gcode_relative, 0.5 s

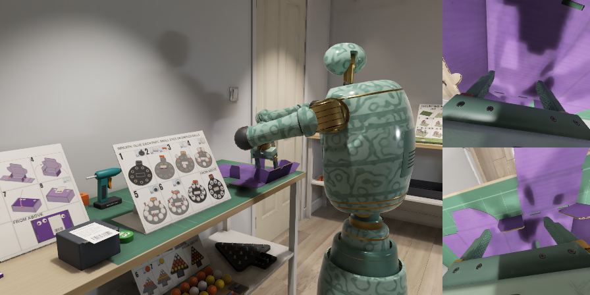R 575 -133 869, -1 9 -100, -100 1 1, 110. L 483 -35 834, 0 -29 -96, 100 -1 0, 88. Base. Camera -358 1374 1249, 62 -77 -18, -78 -62 -1

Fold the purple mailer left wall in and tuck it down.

T1 G91 G1 X-0.1 Y-0.8 Z-17.5 A-0.2 B0.2 C0.1 S110.0
T2 G91 G1 X-0.4 Y-10.5 Z-21.1 A-0.9 B0.0 C0.0 S87.6
